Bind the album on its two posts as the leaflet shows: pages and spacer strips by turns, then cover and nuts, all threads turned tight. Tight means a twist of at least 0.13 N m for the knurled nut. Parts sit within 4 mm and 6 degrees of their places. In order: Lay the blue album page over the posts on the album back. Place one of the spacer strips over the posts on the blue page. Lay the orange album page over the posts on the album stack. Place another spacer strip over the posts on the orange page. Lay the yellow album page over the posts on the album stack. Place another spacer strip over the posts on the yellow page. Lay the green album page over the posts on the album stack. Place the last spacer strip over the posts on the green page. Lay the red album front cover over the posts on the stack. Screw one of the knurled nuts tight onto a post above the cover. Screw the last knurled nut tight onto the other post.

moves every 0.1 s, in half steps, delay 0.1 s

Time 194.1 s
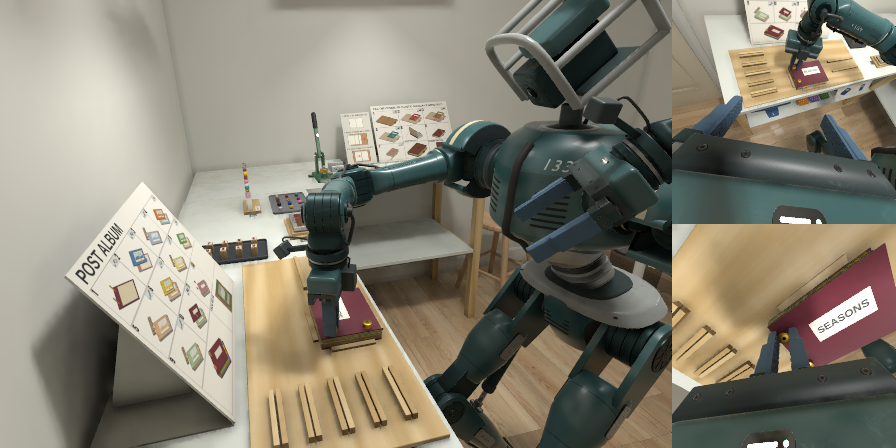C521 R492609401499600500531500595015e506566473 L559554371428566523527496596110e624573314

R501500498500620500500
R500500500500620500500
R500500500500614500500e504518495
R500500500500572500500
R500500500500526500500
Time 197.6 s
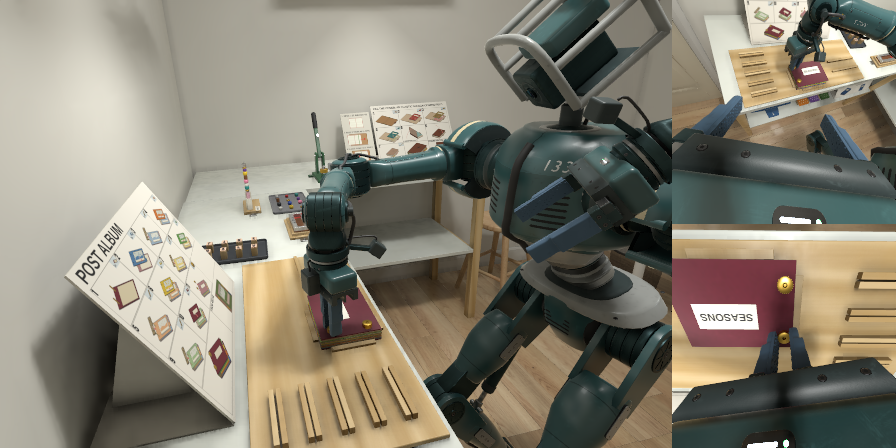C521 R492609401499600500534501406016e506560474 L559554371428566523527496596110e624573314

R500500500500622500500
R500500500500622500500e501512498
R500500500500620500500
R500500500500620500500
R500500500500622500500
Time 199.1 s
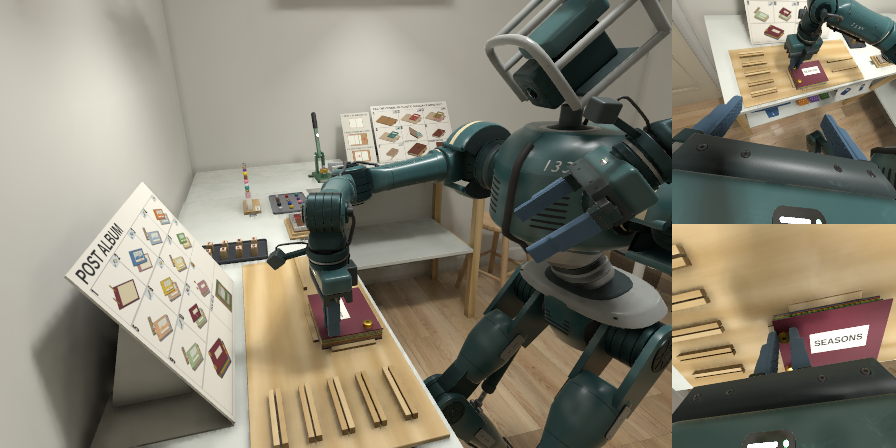C521 R492609401499600501486499599016e506565473 L559554371428566523527496596110e624573314

R500500500500622500500
R501500498500622500500
R501500498500620500500
R500500500500620500500
R500500500500614500500
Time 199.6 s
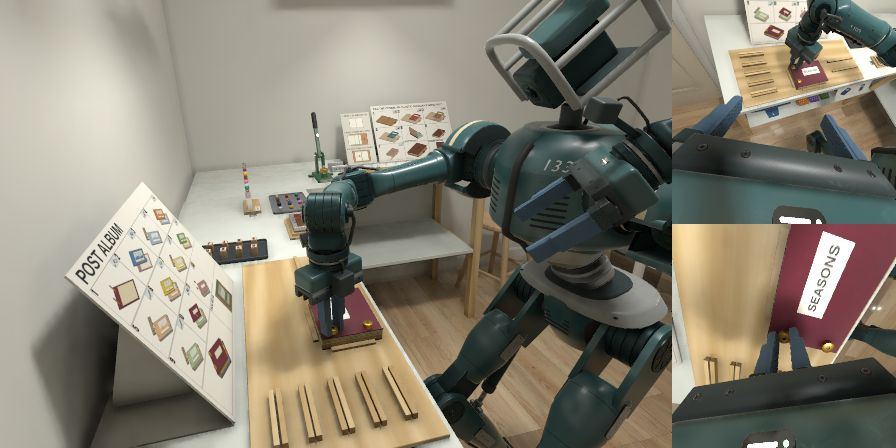C521 R492609401499600501583500556016e507568472 L559554371428566523527496596110e624573314

R500500500500572500500
R498500499500526500500
hold
hold
R500500500500450500510
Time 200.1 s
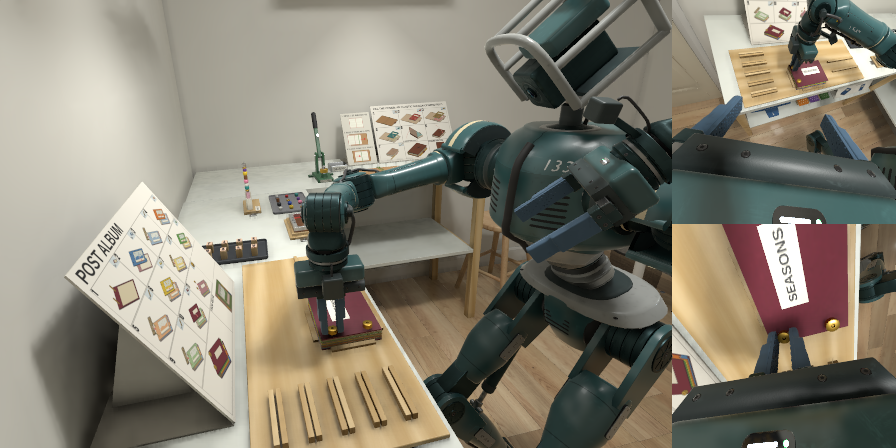C521 R492609401499600501599500516016e507569472 L559554371428566523527496596110e624573314

R500500500500402500509
R500500500500382500500
R500500500500380500500
R500500500500378500500
R500500500500378500500
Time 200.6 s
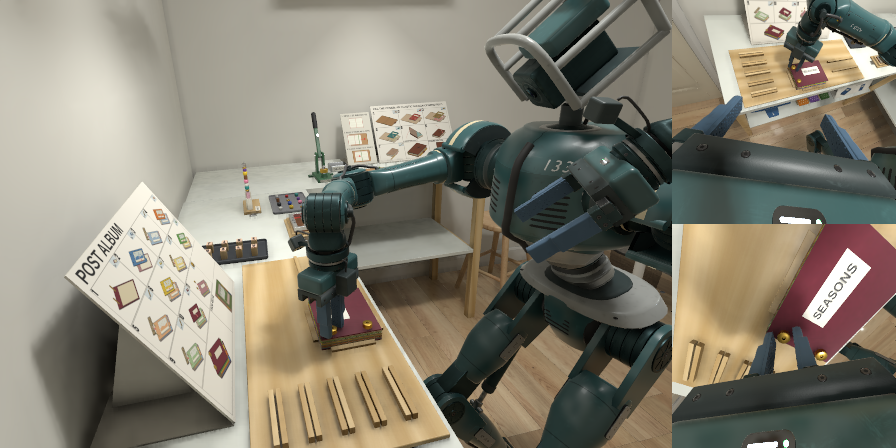C521 R492609400499600501548500588025e506567472 L559554371428566523527496596110e624573314

R502502501500378500500
R500500500500380500500
R500500500500380500500
R500500500500380500500
R500500500500378500500
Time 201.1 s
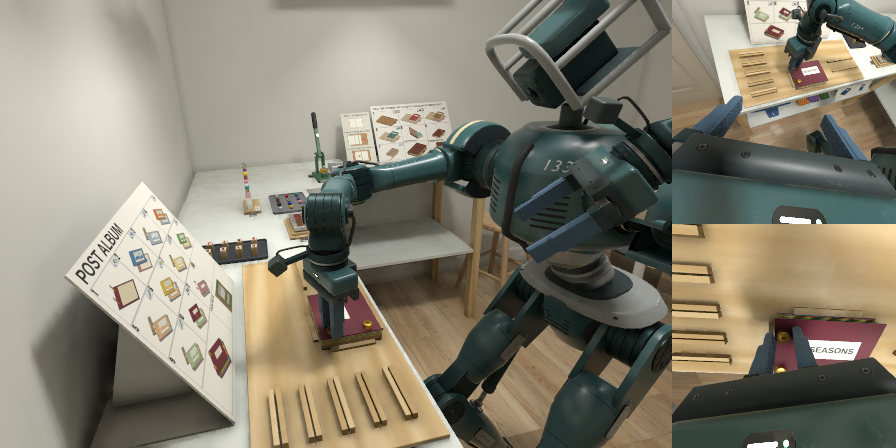C521 R492609401499600501442499582025e506564473 L559554371428566523527496596110e624573314

R500500500500378500500
R500500500500380500500
R500500500501380498500
R500500500501380498500
R500500500500380500500
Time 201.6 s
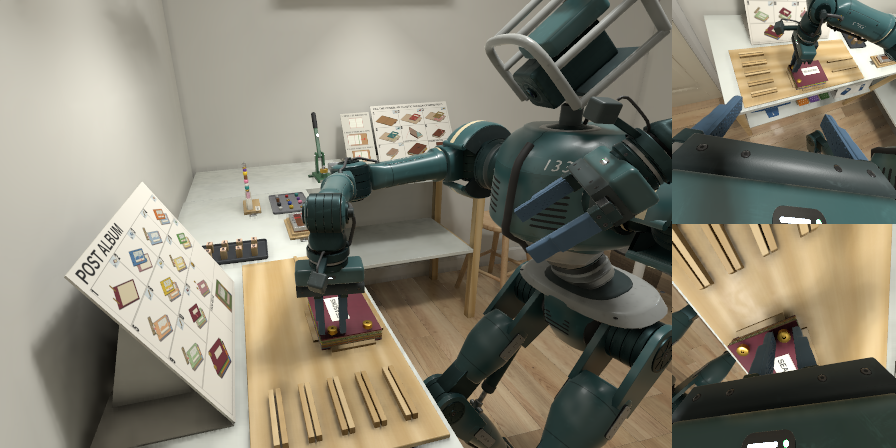C521 R492609401499600501401499484025e506562473 L559554371428566523527496596110e624573314

R500500500498378499500
R500500500498378499500
R500500500500380500500
R500500500500380500500
R500500500500380500500
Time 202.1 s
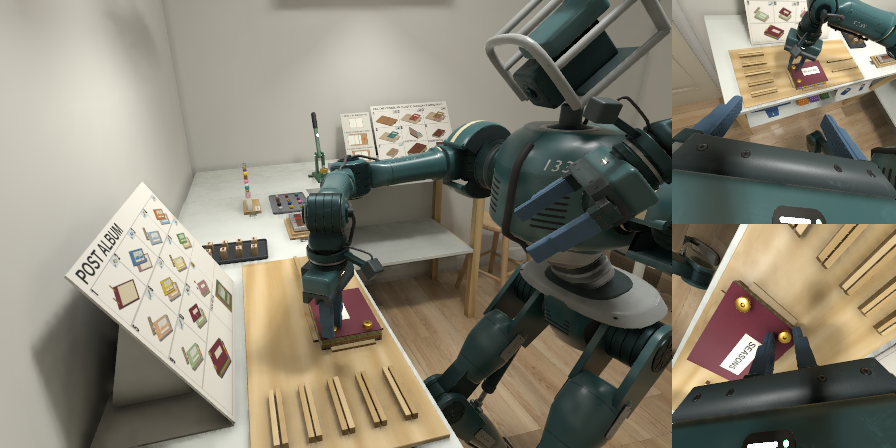C521 R492609400499600500471500404025e506561473 L559554371428566523527496596110e624573314

R499500502500380500500
R499500502500378500500
R500500500500394500475
R500500500500478500500
R500500500500568500500
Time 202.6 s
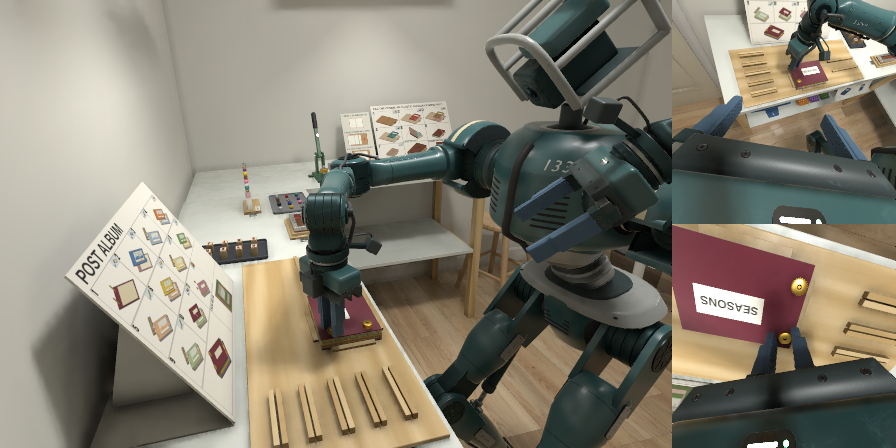C521 R492609401499600500564501424017e506560474 L559554371428566523527496596110e624573314

R500500500500612500500
R500500500500622500500e501512496
R500500500500622500500
R500500500500622500500
R500500500500620500500
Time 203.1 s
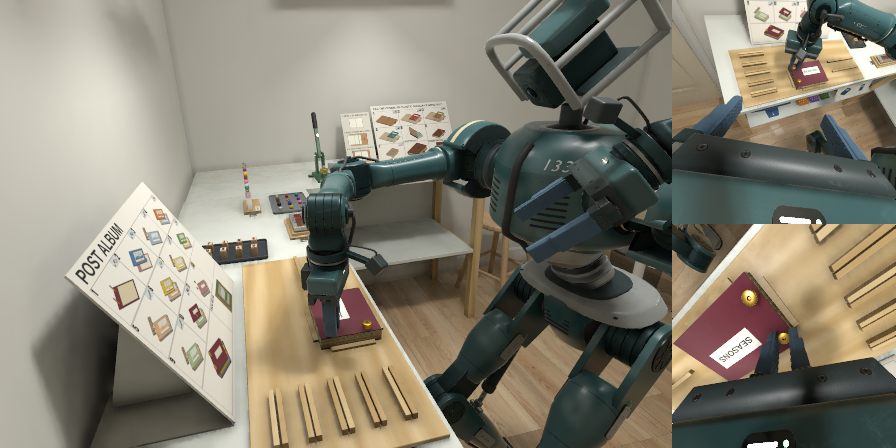C521 R492609401499600500468500405015e506562473 L559554371428566523527496596110e624573314

R500500500500620500500
R500500500500620500500
R500500500500622500500
R500500500500622500500
R502500501500620500500
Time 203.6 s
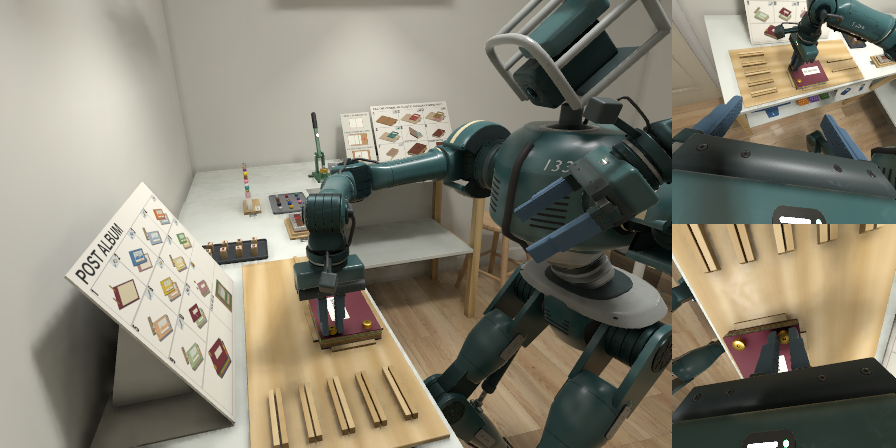C521 R492609400499600501401499487015e506563473 L559554371428566523527496596110e624573314

R502500501500620500500
R500500500500620500500
R500500500500622500500
R500500500500622500500
R500500500500620500500
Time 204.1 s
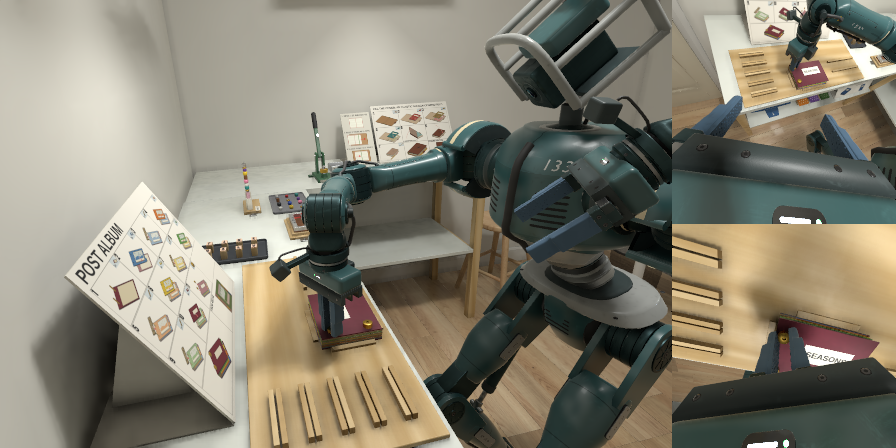C521 R492609401499600501455499589015e506564473 L559554371428566523527496596110e624573314

R500500500500620500500
R500500500500622500500
R500500500500622500500e502514497
R501500498500620500500
R501500498500620500500
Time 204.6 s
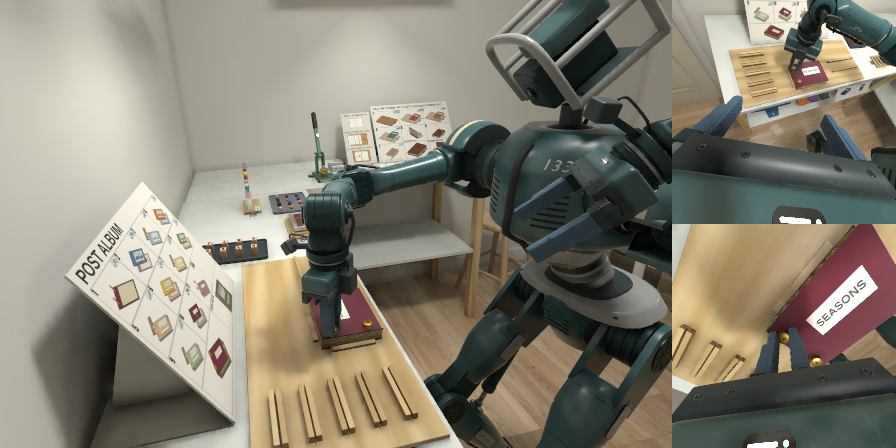C521 R492609401499600501560500580015e506567472 L559554371428566523527496596110e624573314

R500500500500620500500
R500500500500612500500
R500500500500572500500
R500500500500528500500
hold
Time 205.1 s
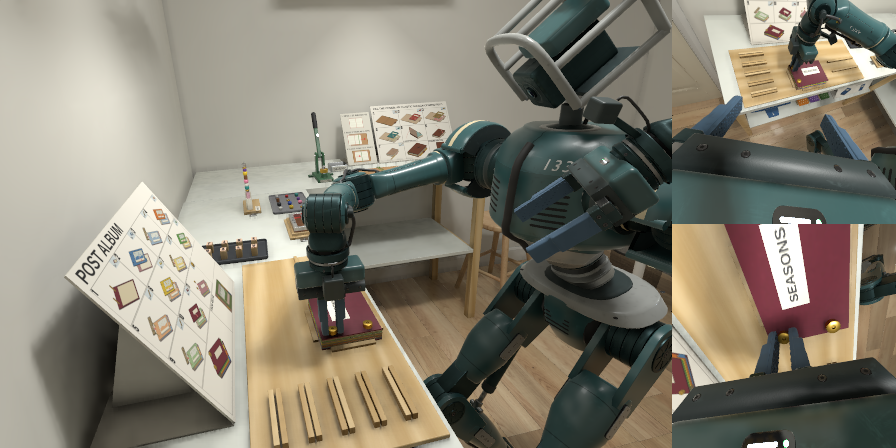C521 R492609401499600501599501517015e507569472 L559554371428566523527496596110e624573314

hold
R500500500500452500510
R500500500500404500500
R500500500500384500500
R500500500500384500500
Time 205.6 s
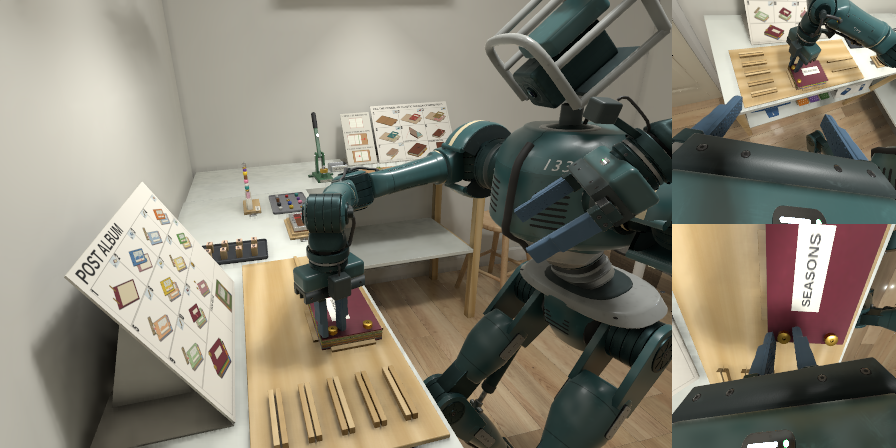C521 R492609401499600501575500566025e507567472 L559554371428566523527496596110e624573314

R500500500500384500500
R500498500500382500500
R500500500500382500500
R500500500500384500500
R500500500500384500500
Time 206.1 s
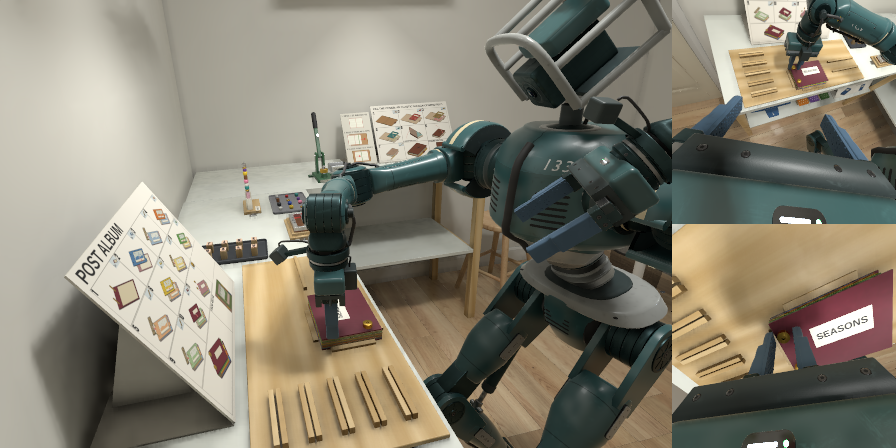C521 R492609401499600501488499599025e506565473 L559554371428566523527496596110e624573314

R500500500500382500500
R500500500500382500500
R500500500500384500500
R500500500500384500500
R500500500500384500500
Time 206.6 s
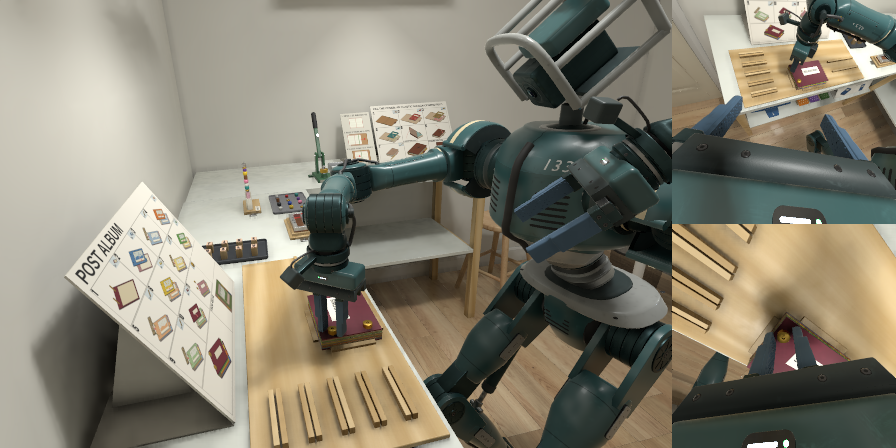C521 R492609401499600501407499536025e506563473 L559554371428566523527496596110e624573314

R500498500500384500500
R500498500501384498500
R500500500501382498500
R500500500500382500500
R500500500498384499500
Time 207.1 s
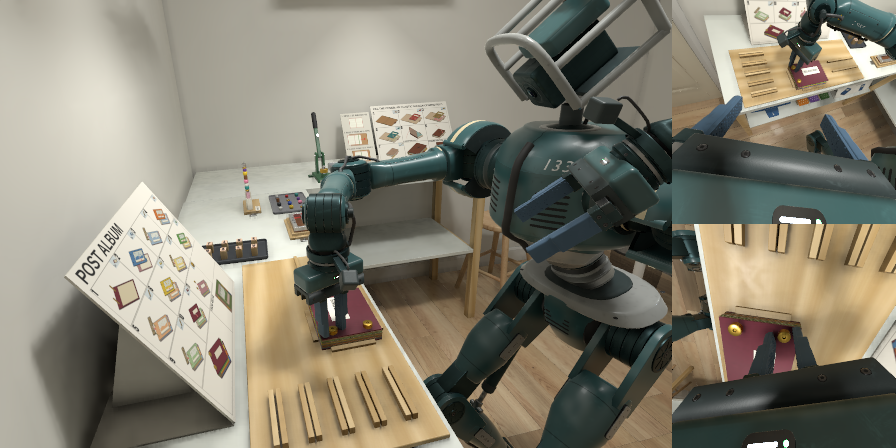C521 R492609401499600501424500435025e506561473 L559554371428566523527496596110e624573314

R500500500500384500500
R499500502500384500500
R500500500500384500500
R500500500501382498500
R500500500500382500500
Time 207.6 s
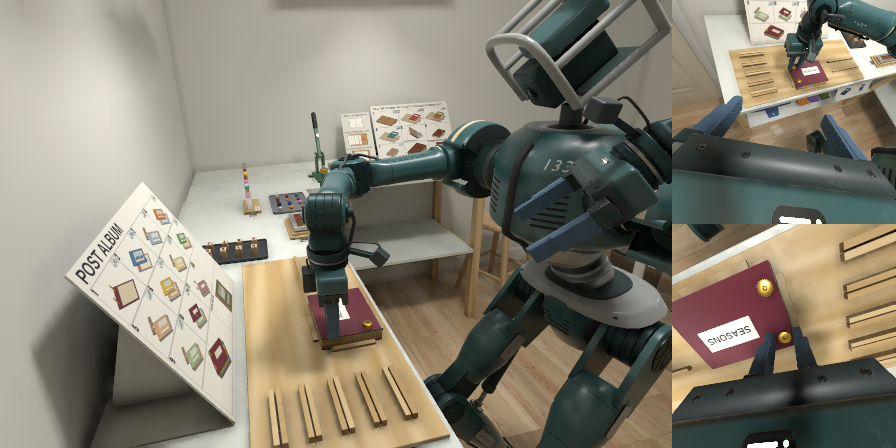C521 R492609401499600501521501402025e506560474 L559554371428566523527496596110e624573314

R500500500500384500500
R500500500500400500475
R500500500500480500500
R500500500500566500500
R500500500500608500500e501512498
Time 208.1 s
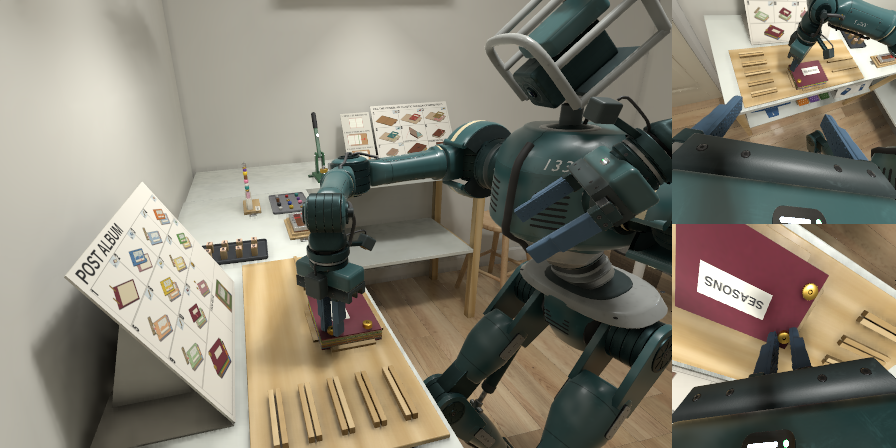C521 R492609401499600500573501432016e506559473 L559554371428566523527496596110e624573314

R500500500500616500500
R500500500500618500500
R500500500500618500500
R500500500500618500500
R499500502500618500500
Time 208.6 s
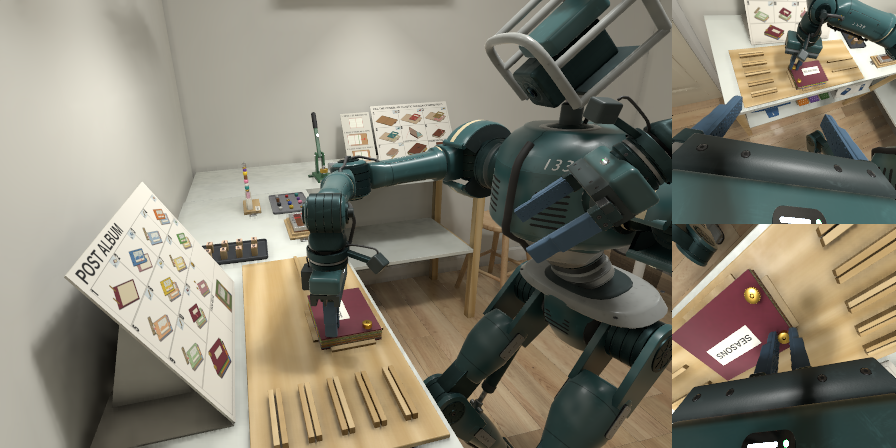C521 R492609400499600501475500403016e506561473 L559554371428566523527496596110e625573315

R499500502500618500500
R499500502500618500500
R500500500500618500500
R500500500500618500500
R502500501500618500500
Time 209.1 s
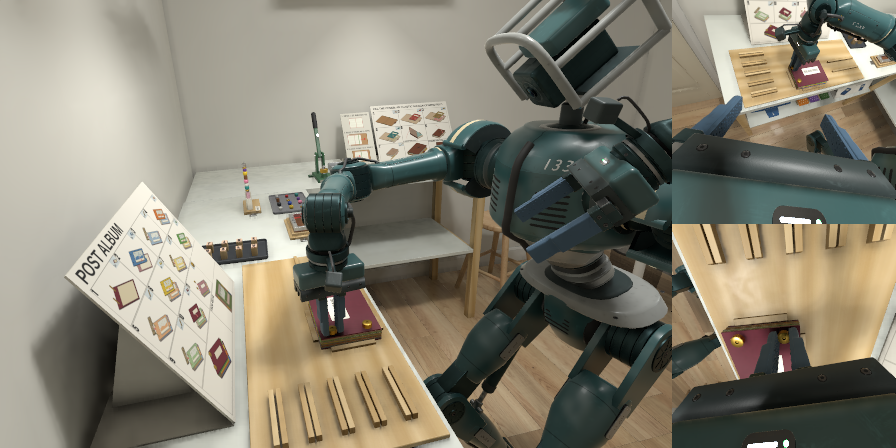C521 R492609400499600500403499478016e506563473 L559554371428566523527496596110e625573315

R502500501500616500500
R500500500500616500500
R500500500500618500500
R500500500500618500500
R500500500500618500500
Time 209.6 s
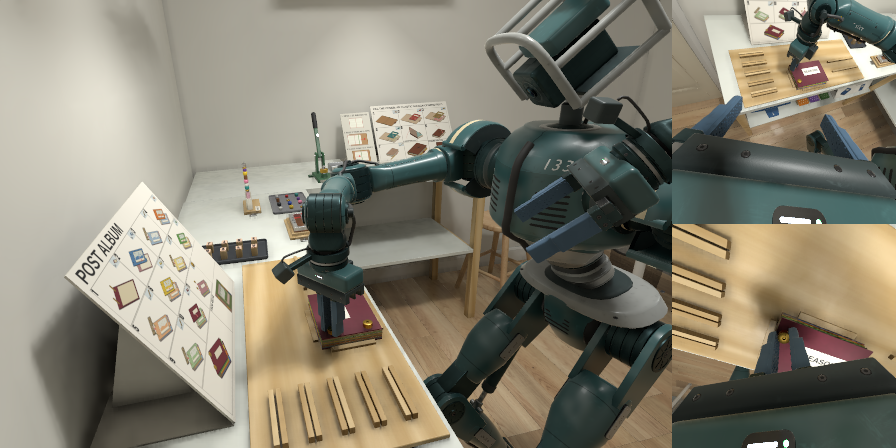C521 R492609401499600500443499582016e506564473 L559554371428566523527496596110e625573315

R500500500500618500500
R500500500500616500500
R500500500500618500500
R501500498500610500500
R501500498500570500500
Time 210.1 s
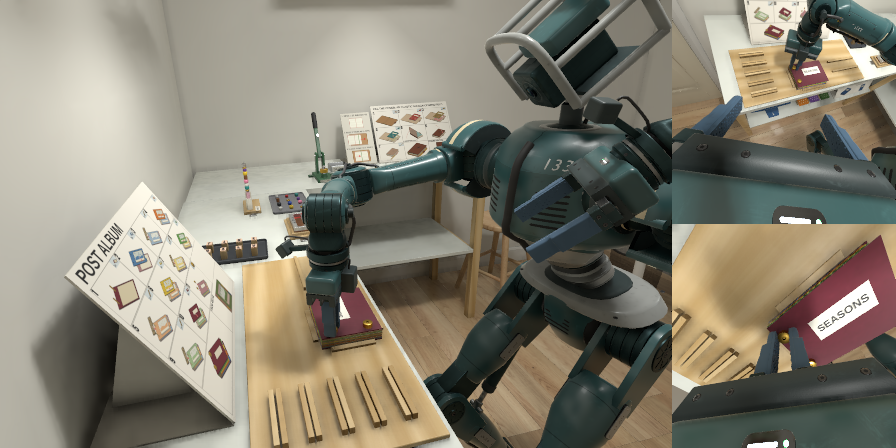C521 R492609401499600501536500593016e506566473 L559554371428566523527496596110e625573315

hold
hold
R500500500500502500500
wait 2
R501500498500534500500
R501500498500562500500
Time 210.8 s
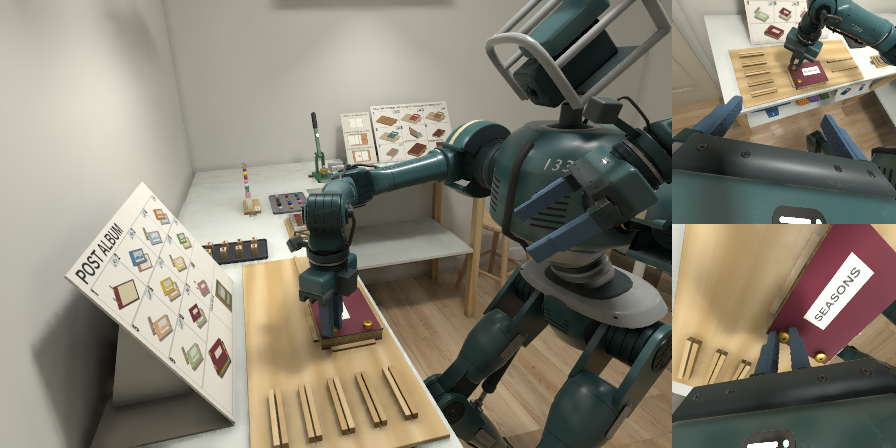C521 R492609401499600501554500584016e506566473 L559554371428566523527496596110e625573315

R500500500500548500500
R500500500
hold
hold
R500500500498534499500
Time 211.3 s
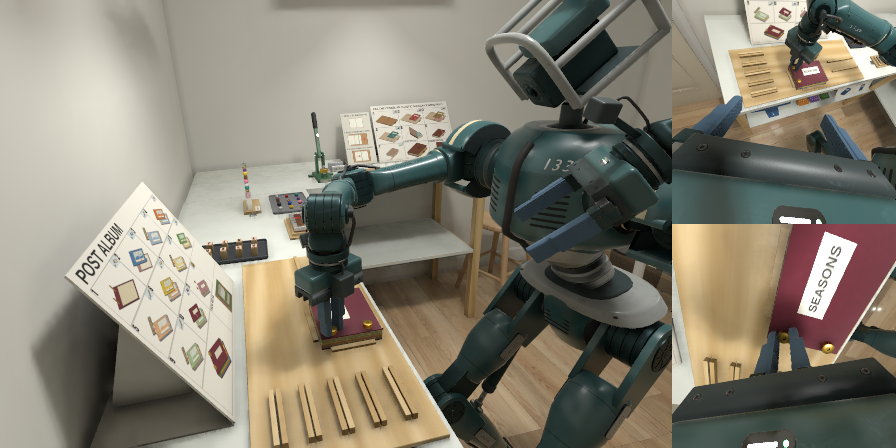C521 R492609401499600501576500565016e506567472 L559554371428566523527496596110e625573315

R500500500500562500500e502514497
R500500500500548500500
R500500500500520500500
hold
hold
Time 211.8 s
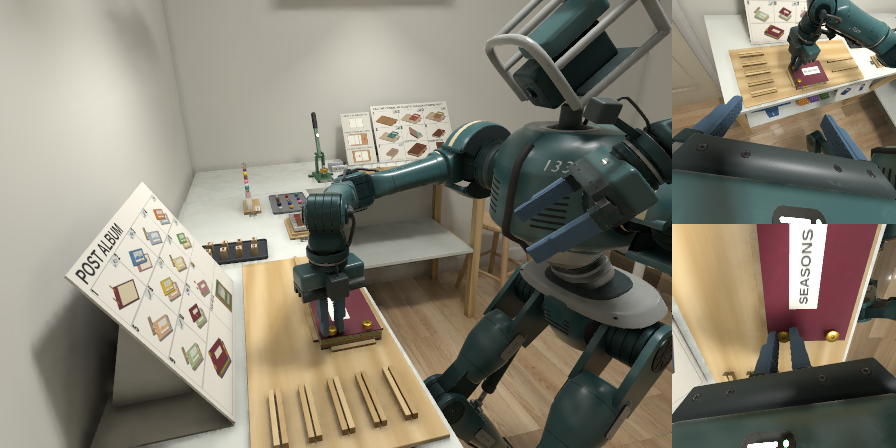C521 R492609401499600501592501540016e507568472 L559554371428566523527496596110e624573314

R500500500500500500512
hold
hold
hold
R500498500
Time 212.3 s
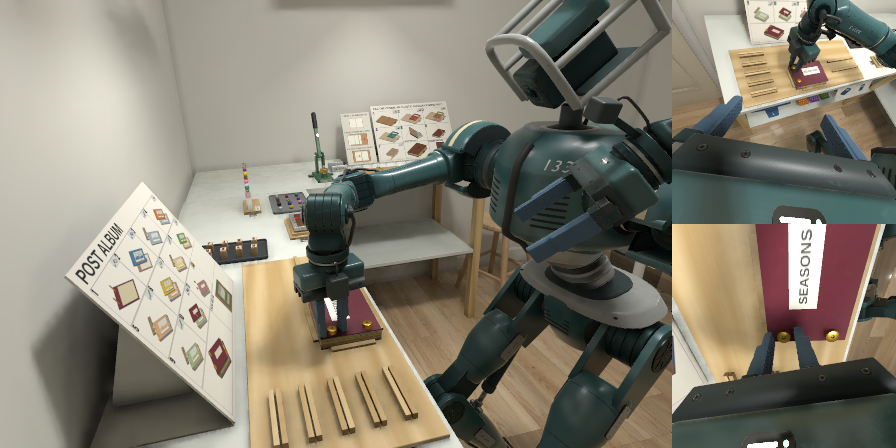C521 R492609401499600501592501539028e507568472 L559554371428566523527496596110e624573314

R502486504
R504468508500496500522
R508444522500488500500e489460517
R516426538500480500500e484436541
R524420564500468500500e482414565
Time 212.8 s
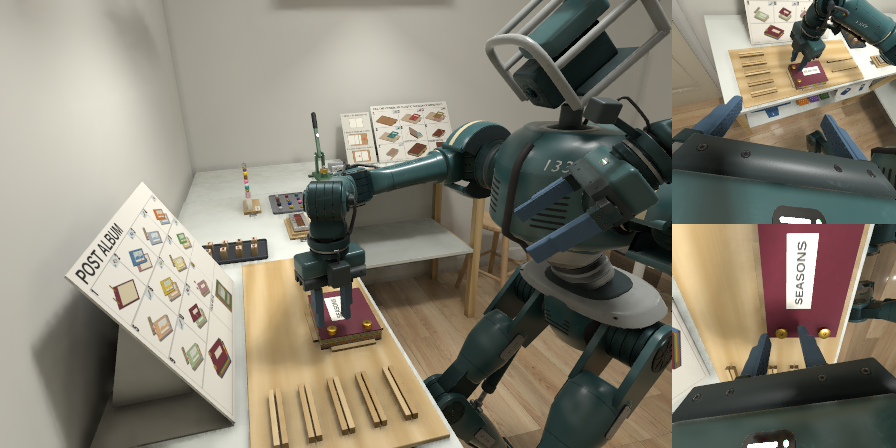C521 R494600404499600501589501545048e505560477 L559554370428566523527496596110e624573314

R532426586501458498500e488410584
R537438602501454498500e496420603
R539448609501452498500e503444606
R536452609501450498500e509466603
R533458601504454498500e516468593
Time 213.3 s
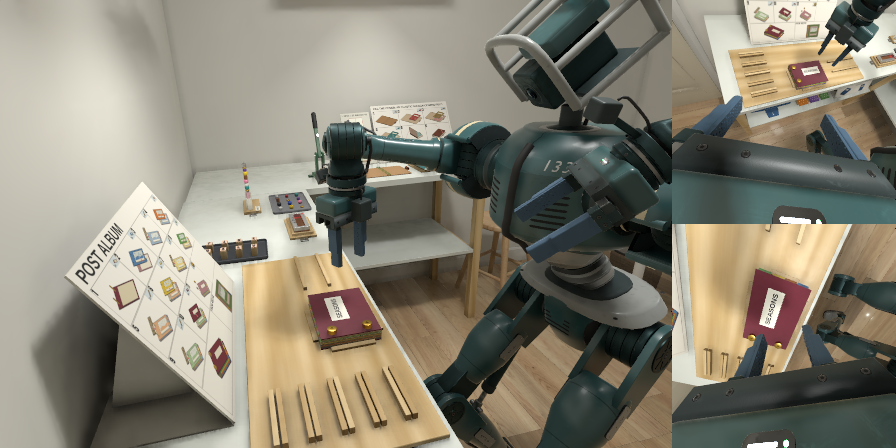C521 R502584425499600500569501573050e504544498 L559554371428566523527496596110e624573314

R525468578502464497500e516478571
R518480552501476498500e512492547
R509490525501488498500e506496522
R504496508
hold
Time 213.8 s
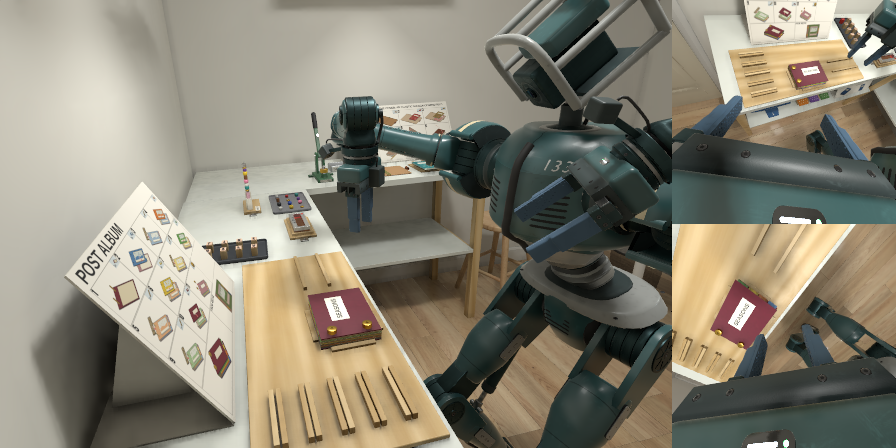C521 R509577442499600500546500589050e507540514 L559554371428566523527496596110e624573314

R500502500
hold
hold
hold
hold
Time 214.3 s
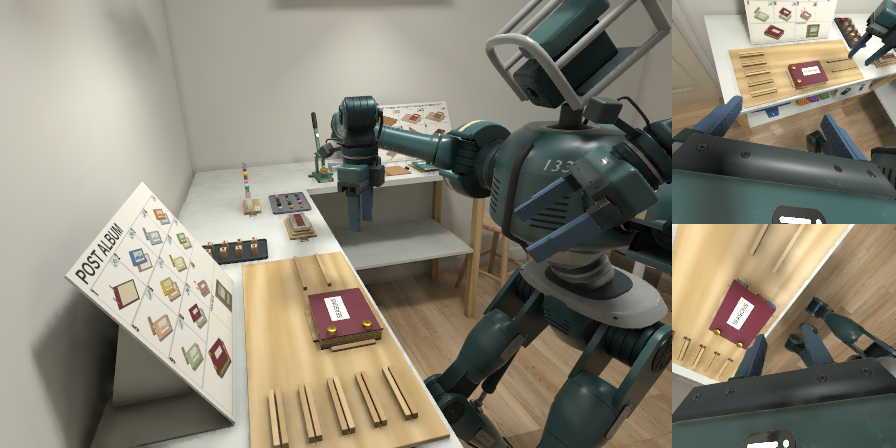C521 R509577443500600501546499589050e507540514 L559554371428566523527496596110e624573314

hold
hold
hold
hold
hold
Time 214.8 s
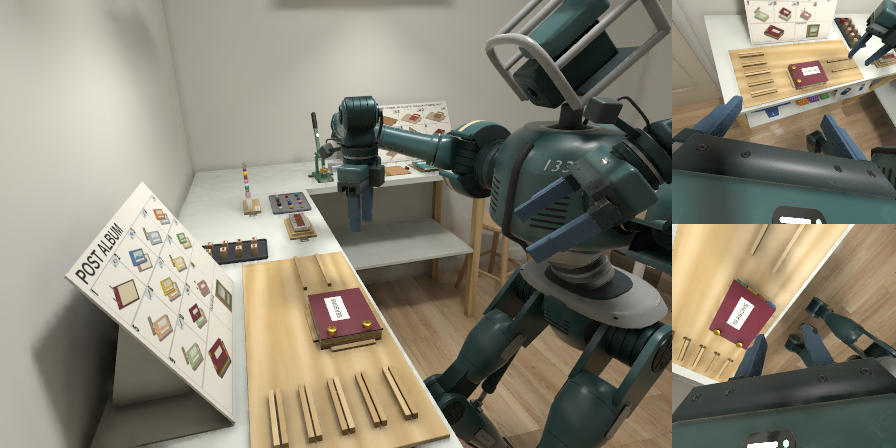C521 R509577443500600501546499589050e507540514 L559554371428566523527496596110e624573314

done
